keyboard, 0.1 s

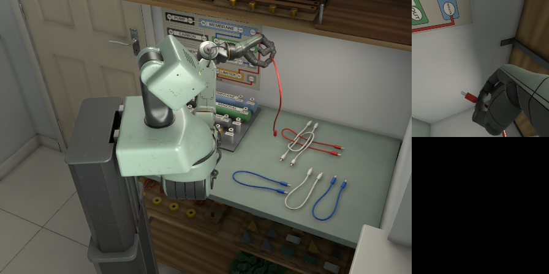R 218 887 1477, 81 55 -18, 54 -59 60, 0, tips 24 46 129, 26 63 131, 8 54 75, -13 52 67. Base. Camera 1249, -3 65 76, 100 4 0

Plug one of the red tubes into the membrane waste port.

> a10 r3 w6 k3 q2 l1
